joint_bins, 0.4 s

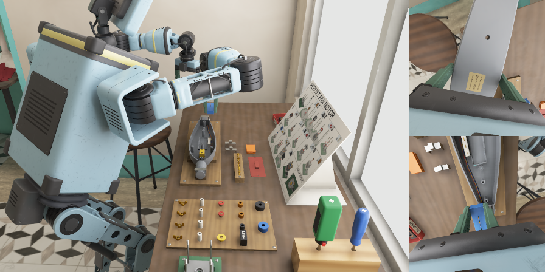R joints 129 30 -103 102 -83 81 27, 499 -118 105, -1 -1 -100, -68 73 0, 29. L joints 120 22 -87 75 -90 93 -114, 596 122 126, 0 0 -100, 22 -98 0, 100. Torso joints 375. Base. Camera -447 -1006 716, 62 61 -49, 70 -72 0

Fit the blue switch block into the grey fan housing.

130 133 132 152 127 130 114 1 128 128 128 128 128 128 128 209 128 128 128 128
